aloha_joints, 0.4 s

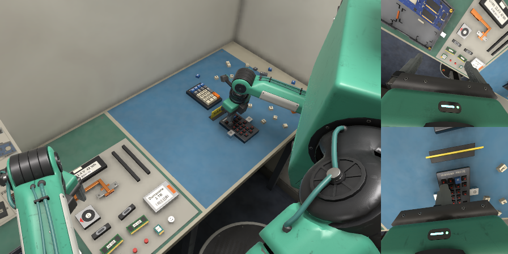R joints -21 14 5 117 13 -91 25, 337 -348 52, 8 -3 -100, -41 -91 0, 0. L joints 46 50 -52 103 64 -97 42, 560 310 256, 0 0 -100, 0 -100 0, 110. Torso joints 872. Base. Camera 214 486 943, 21 -62 -76, -92 -39 6
[0.796, 0.864, -0.907, 1.794, 1.115, -1.691, 0.737, 1.00, -0.372, 0.237, 0.092, 2.034, 0.222, -1.587, 0.442, 0.00, 0.872, 0.000, 0.000, 0.000]

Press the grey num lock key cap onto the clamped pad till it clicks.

[0.796, 0.863, -0.908, 1.792, 1.114, -1.692, 0.736, 1.00, -0.370, 0.233, 0.085, 2.000, 0.215, -1.555, 0.438, 0.00, 0.872, 0.000, 0.000, 0.000]
